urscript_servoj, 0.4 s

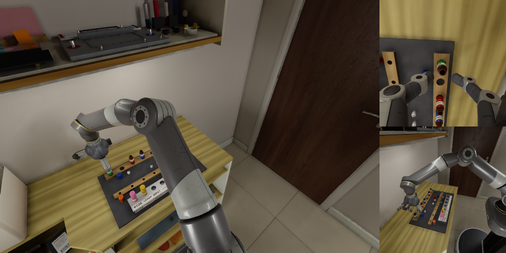R joints 9 56 39 75 -57 70 12, 724 161 109, 6 0 -100, 100 7 6, 34, tips 0 -30 176, 30 124 157, 0 28 178, -30 125 157. Torso joints 762. Base. Camera 11 110 841, 64 -42 -65, -56 -83 0
servoj([0.1539, 0.9702, 0.6805, 1.3039, -0.9963, 1.2134, 0.2170])
rq_move(198)
set_thumb([0.000, -0.030, 0.176])
set_index([0.030, 0.124, 0.157])
set_middle([0.000, 0.028, 0.178])
set_ring([-0.030, 0.125, 0.157])
set_torso([0.762])
set_base([0.000, 0.000, 0.0000])

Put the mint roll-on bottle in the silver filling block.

servoj([0.1546, 0.9700, 0.6798, 1.3099, -0.9981, 1.1958, 0.2287])
rq_move(197)
set_middle([0.000, 0.027, 0.178])
set_base([0.000, 0.000, -0.0001])
